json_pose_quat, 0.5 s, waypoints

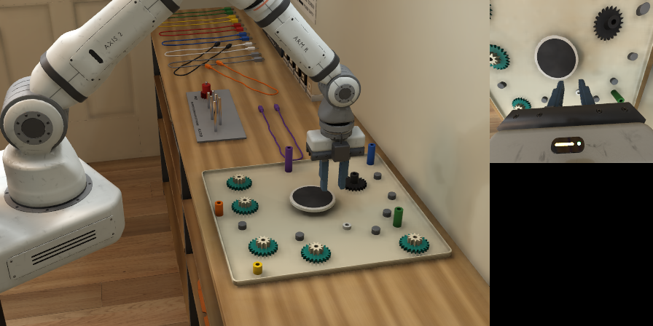R 564 -274 80, 0 0 -100, 87 -48 0, 28. Base. Camera -367 -1116 837, 55 67 -49, 77 -64 -1
{"arm": {"position": [0.564, -0.274, 0.080], "rotation": [0.001, -0.862, -0.507, -0.003], "gripper": 0.028}, "base": [0.000, 0.000, 0.000]}

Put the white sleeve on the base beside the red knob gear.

{"arm": {"position": [0.547, -0.341, 0.044], "rotation": [-0.001, -0.862, -0.507, -0.002]}}
